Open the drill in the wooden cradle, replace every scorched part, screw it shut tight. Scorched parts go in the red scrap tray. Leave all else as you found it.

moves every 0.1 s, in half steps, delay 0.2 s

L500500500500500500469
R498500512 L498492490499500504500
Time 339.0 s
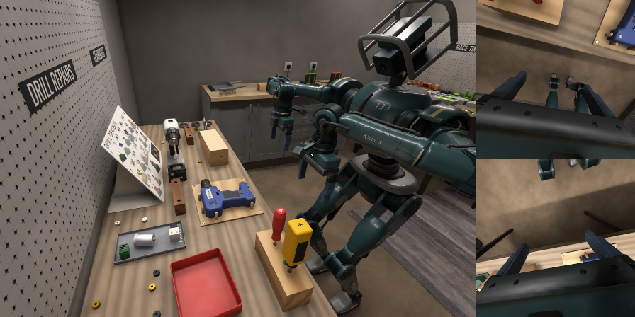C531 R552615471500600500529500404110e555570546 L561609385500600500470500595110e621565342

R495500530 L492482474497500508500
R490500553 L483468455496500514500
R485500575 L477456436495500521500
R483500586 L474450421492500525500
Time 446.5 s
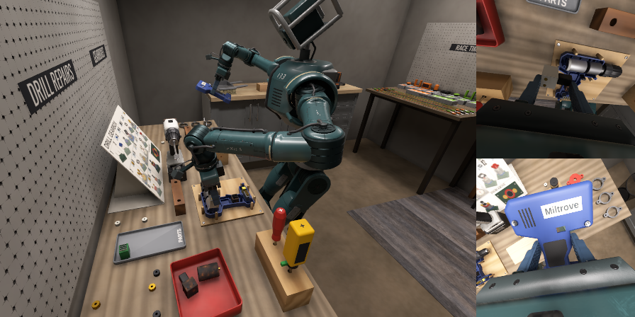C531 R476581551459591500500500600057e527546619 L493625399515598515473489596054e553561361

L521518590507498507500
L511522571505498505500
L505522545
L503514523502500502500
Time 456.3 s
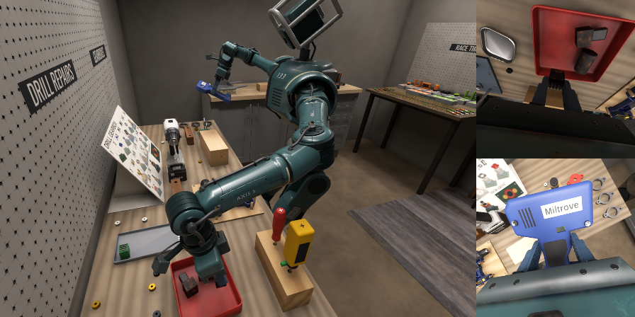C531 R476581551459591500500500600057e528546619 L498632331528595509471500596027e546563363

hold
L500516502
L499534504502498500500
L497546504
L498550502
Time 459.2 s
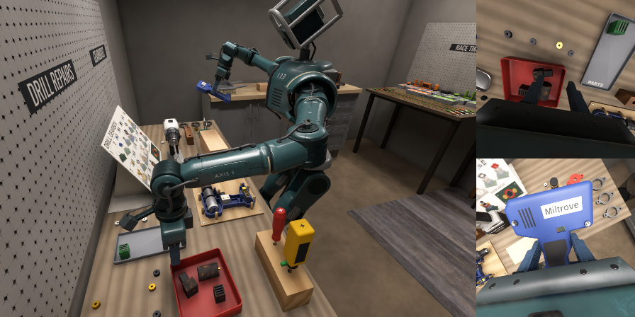C531 R476581551459591500500500600057e528546619 L463628345489599496466500594046e541562364

L392512544486496536500
L394516544486498536500
L399528541487498534500
L409536537489496531500
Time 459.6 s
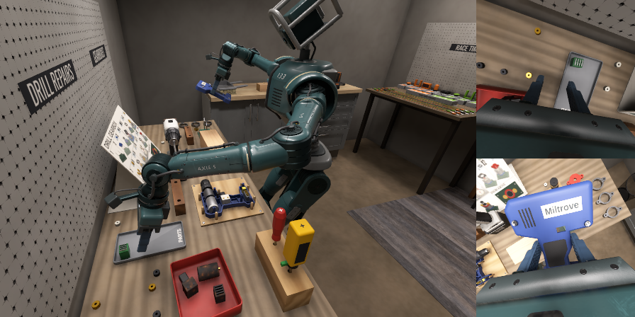C531 R476581551459591500500500600057e528546619 L440630355463592486464500593046e533566368

L435540527492498523500
L466538513494498513500
L488524502e486506510
L496510501500500502500
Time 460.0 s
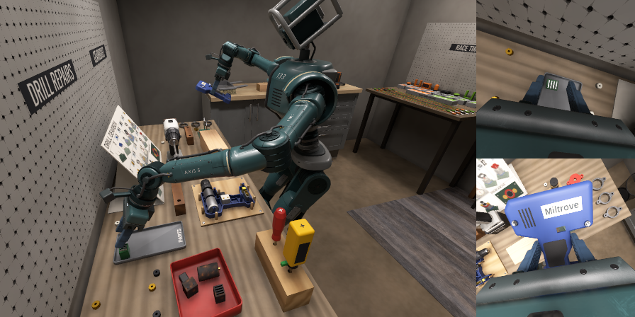C531 R476581551459591500500500600057e528546619 L425638361449583479462500593046e525571373

hold
hold
hold
hold
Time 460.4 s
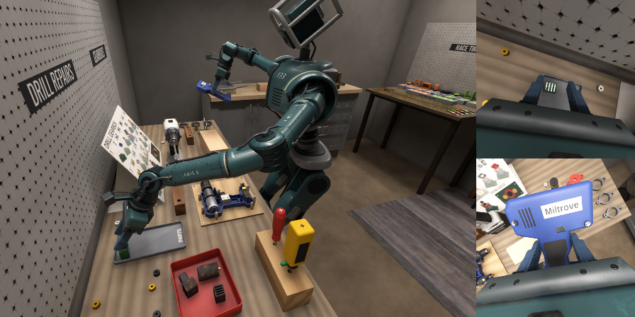C531 R476581551459591500500500600057e528546619 L425639361448583479462500593046e525571373

L507502495498500500500
L511506492
L509518491
L503528496
L500530502
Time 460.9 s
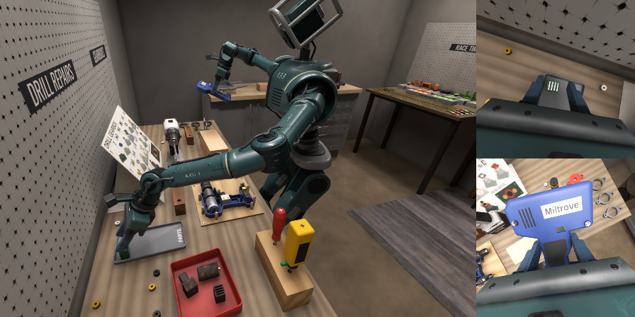C531 R476581551459591500500500600057e528546619 L426641360448583478462500593046e526572373

L500524502
L500514500
hold
L500500500
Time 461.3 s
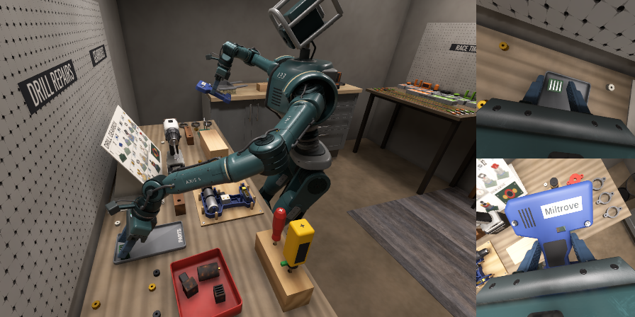C531 R476581551459591500500500600057e528546619 L426646360448583478462501593046e525574374

L500500500500500500460
L500500500500498500460
L500500500500500500460
hold
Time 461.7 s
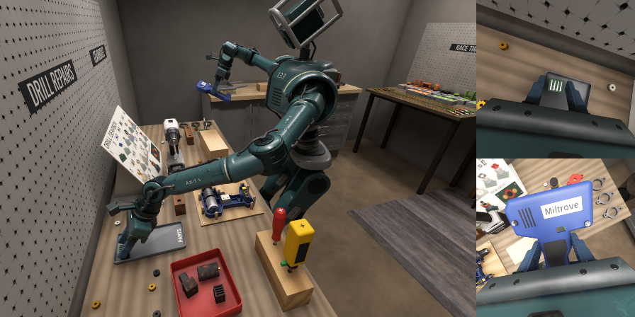C531 R476581551459591500500500600057e528546619 L426646360448583478462501592032e525574374

hold
hold
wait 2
L500486500
L500470498
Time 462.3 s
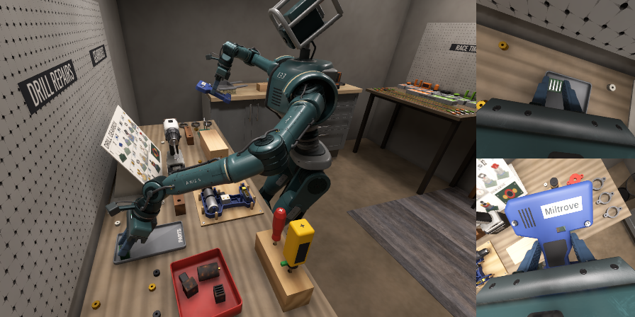C531 R476581551459591500500500600057e528546619 L426646360448583478463501593027e525574374

L500452498
L502436500
L505416505
L511402510
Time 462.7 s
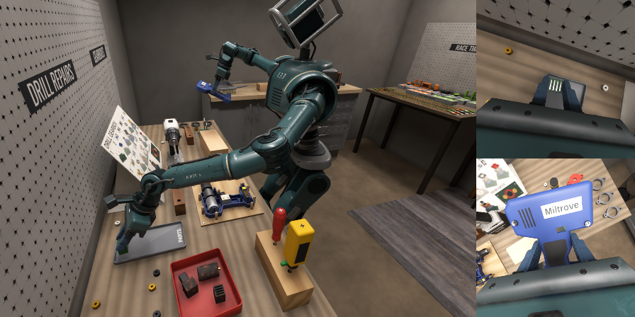C531 R476581551459591500500500600057e528546619 L426637360448583478462501593027e527570372

L525400524e532460479
L537406536498500500500
L548416546
L551420552
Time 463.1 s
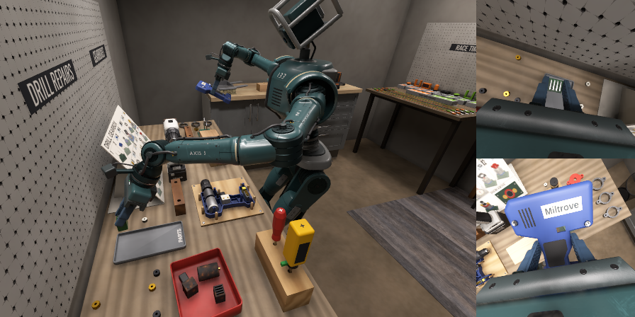C531 R476582551459591500500500600057e528546619 L431616365448582478462501593027e534563367

L554422555
L556426557
L558430559
L560432560
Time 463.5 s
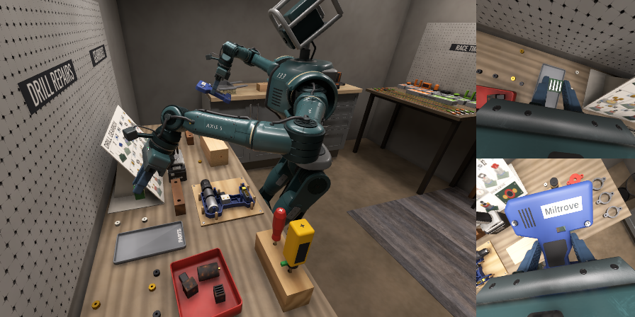C531 R476581551459591500500500600057e528546619 L443598376448582478462501593027e542559364

L561436562
L563440566
L565450567
L563462564
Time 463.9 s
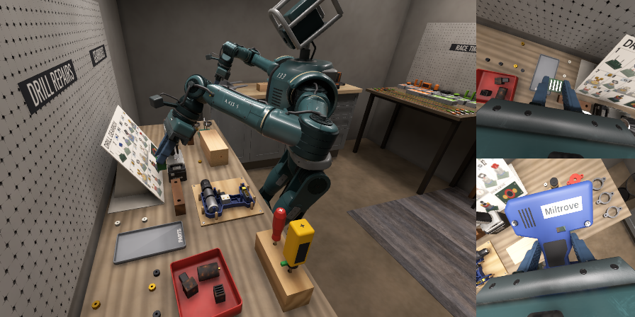C531 R476581551459591500500500600057e528546619 L456584390448582478462501593027e546556363

L547488548
L529512533
L514516516
hold
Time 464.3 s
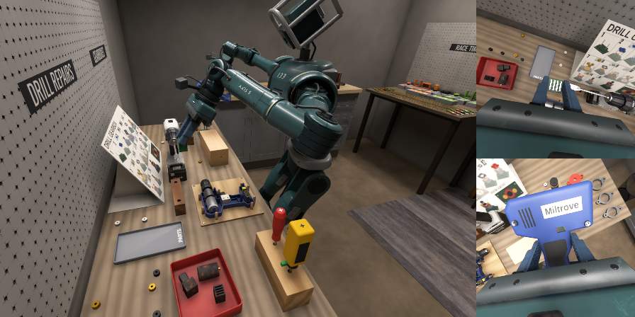C531 R476581551459591500500500600057e528546619 L466580401448582478462501593027e547555363

hold
hold
B499502503
B497506512
B493511526
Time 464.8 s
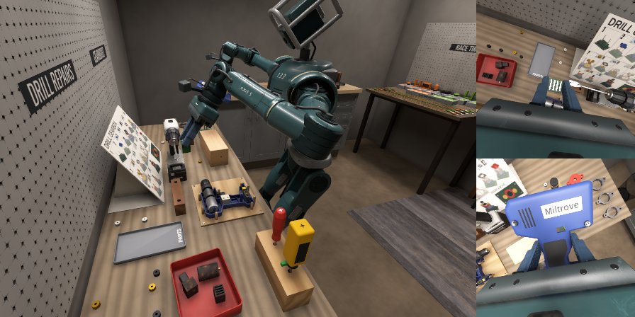C531 R476581551459591500500500600057e528546619 L467581401448583478462501593027e547556363

B489517540
L502500498 B485522551
B482526560
B480529568
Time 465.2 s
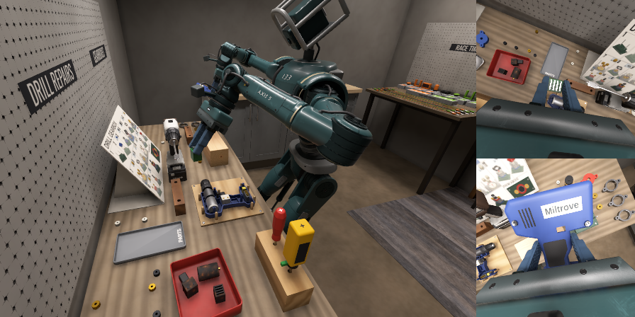C531 R475582532460591495488500599057e519546606 L482581383451583472452501588027e566556353

B478531573
B478531574
B478531574
B479530570
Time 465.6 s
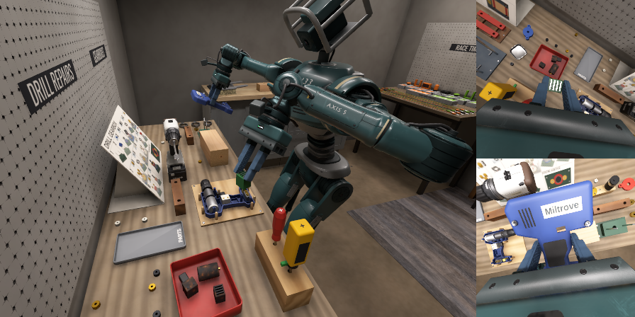C531 R480582496462591487467500595057e506546577 L519581352458583463434500575027e607556341

B481527565
B484523556
B487519546
B490515534
